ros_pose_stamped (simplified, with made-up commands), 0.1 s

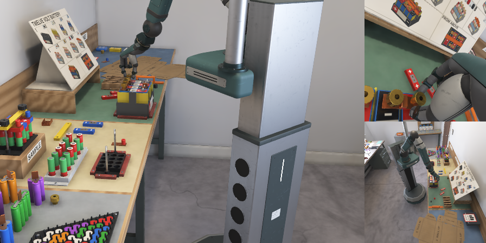R 556 142 953, 0 -1 -100, 97 25 0, 14, tips 13 26 124, 18 65 125, 7 45 70. Base. Camera -884 1055 1431, 71 -60 -37, -63 -77 4
pose: {position: {x: 0.5556, y: 0.1416, z: 0.9532}, orientation: {x: 0.611, y: 0.792, z: -0.003, w: 0.001}}
gripper: {position: 0.0139}
thumb: {thumb_x: 0.0135, thumb_y: 0.0257, thumb_z: 0.1245}
index: {index_x: 0.0185, index_y: 0.0645, index_z: 0.1251}
middle: {middle_x: 0.0066, middle_y: 0.0447, middle_z: 0.0697}
base: {forward: 0.0000, left: 0.0000, turn_left: 0.000}

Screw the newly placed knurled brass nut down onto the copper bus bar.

gripper: {position: 0.0056}
thumb: {thumb_x: -0.0005, thumb_y: 0.0327, thumb_z: 0.1244}
index: {index_x: 0.0305, index_y: 0.0585, index_z: 0.1251}
middle: {middle_x: 0.0066, middle_y: 0.0447, middle_z: 0.0689}
